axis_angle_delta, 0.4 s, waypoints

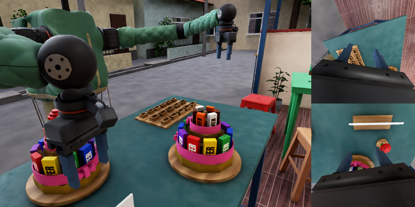R 760 -443 145, 0 0 -100, 16 -99 0, 69. L 748 423 267, 0 0 -100, 85 -53 0, 62. Base. Camera 1057 -617 391, -56 76 -34, 81 58 -4

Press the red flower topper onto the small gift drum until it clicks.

right position: -2.4 -7.8 -2.0; rotation: -0.89 0.39 0.22 0.1
left position: 0.1 0.1 0.0; rotation: -0.11 -0.18 -0.98 0.5
base: 0.0 0.0 0.0
